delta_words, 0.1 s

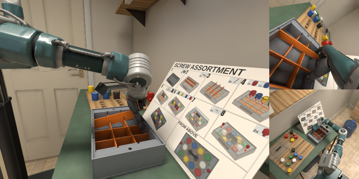R 13 223 449, 21 97 11, -23 -6 97, 68, tips 15 -12 123, 15 98 126, 6 43 73, -10 40 66, -22 39 60. Base. Camera 1162, 1 25 97, 100 -3 0

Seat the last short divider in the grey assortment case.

R down 20 away 4 tipnear 3 tipleft 1 open 1t500500501i496498500m499504507r500500500l501499499 B500500500
